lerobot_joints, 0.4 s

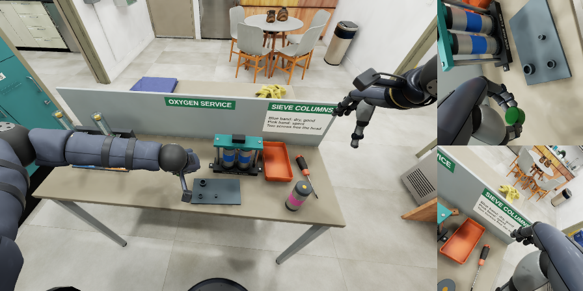R joints 65 63 -42 121 -115 93 -134, 504 -290 1202, 0 0 -100, 100 0 0, 96, tips 15 -12 123, 21 106 124, 4 106 125, -13 107 122, -28 104 102. L joints 80 41 -107 117 38 -71 24, 493 174 961, 22 58 -79, -60 72 36, 24, tips 15 -27 124, 24 -66 125, 6 -67 125, -10 -42 56, -22 -42 51. Torso joints 805. Base. Camera 129 6 1515, 67 5 -74, 8 -100 0
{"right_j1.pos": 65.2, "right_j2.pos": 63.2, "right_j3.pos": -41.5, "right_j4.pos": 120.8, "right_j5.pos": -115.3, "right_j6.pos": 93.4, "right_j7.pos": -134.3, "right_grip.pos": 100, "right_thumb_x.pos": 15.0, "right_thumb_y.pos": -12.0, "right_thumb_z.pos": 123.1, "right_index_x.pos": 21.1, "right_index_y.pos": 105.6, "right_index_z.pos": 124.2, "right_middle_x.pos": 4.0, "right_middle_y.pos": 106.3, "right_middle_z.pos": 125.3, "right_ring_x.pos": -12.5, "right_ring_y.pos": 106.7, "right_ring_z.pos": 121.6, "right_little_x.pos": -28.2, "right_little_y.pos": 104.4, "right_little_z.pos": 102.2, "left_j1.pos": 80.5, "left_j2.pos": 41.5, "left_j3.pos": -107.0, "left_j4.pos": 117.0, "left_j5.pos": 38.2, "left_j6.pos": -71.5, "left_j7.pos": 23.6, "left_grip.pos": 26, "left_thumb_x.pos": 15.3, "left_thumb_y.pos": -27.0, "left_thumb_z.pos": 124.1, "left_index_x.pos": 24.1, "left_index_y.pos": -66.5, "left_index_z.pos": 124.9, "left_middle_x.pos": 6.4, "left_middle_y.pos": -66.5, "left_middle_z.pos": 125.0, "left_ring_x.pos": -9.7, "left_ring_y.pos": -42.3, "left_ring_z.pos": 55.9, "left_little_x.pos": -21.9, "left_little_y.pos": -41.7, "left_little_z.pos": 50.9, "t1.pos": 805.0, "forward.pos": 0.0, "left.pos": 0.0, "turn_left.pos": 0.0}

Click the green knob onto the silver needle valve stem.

{"right_j1.pos": 65.2, "right_j2.pos": 63.2, "right_j3.pos": -41.5, "right_j4.pos": 120.8, "right_j5.pos": -115.3, "right_j6.pos": 93.4, "right_j7.pos": -134.4, "right_grip.pos": 100, "right_thumb_x.pos": 14.9, "right_thumb_y.pos": -12.0, "right_thumb_z.pos": 123.1, "right_index_x.pos": 21.1, "right_index_y.pos": 105.6, "right_index_z.pos": 124.2, "right_middle_x.pos": 3.9, "right_middle_y.pos": 106.3, "right_middle_z.pos": 125.3, "right_ring_x.pos": -12.6, "right_ring_y.pos": 106.7, "right_ring_z.pos": 121.6, "right_little_x.pos": -28.2, "right_little_y.pos": 104.3, "right_little_z.pos": 102.2, "left_j1.pos": 84.9, "left_j2.pos": 45.1, "left_j3.pos": -112.1, "left_j4.pos": 119.8, "left_j5.pos": 37.4, "left_j6.pos": -72.5, "left_j7.pos": 8.0, "left_grip.pos": 10, "left_thumb_x.pos": 16.8, "left_thumb_y.pos": -45.2, "left_thumb_z.pos": 118.5, "left_index_x.pos": 22.6, "left_index_y.pos": -56.9, "left_index_z.pos": 122.4, "left_middle_x.pos": 5.8, "left_middle_y.pos": -56.8, "left_middle_z.pos": 120.9, "left_ring_x.pos": -9.9, "left_ring_y.pos": -41.7, "left_ring_z.pos": 56.2, "left_little_x.pos": -21.6, "left_little_y.pos": -41.7, "left_little_z.pos": 50.8, "t1.pos": 805.0, "forward.pos": -0.2, "left.pos": 0.0, "turn_left.pos": 0.0}
